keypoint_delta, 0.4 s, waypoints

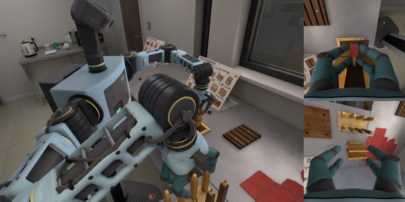R 60 348 227, 22 97 10, 79 -24 57, 59, tips 18 -38 131, 19 38 131, -19 38 131, -19 -38 131. L 204 543 717, 1 100 0, -90 1 -43, 21, tips 19 17 131, 19 -20 130, -19 -13 131, -19 13 131. Base. Camera 753, -5 54 84, 100 9 0

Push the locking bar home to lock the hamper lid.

R501501499500499500500499500t500500500i500500500m500500500r500500500 L514500441489500494505501505t500506500i500497500m500489500r500511500 B500500500
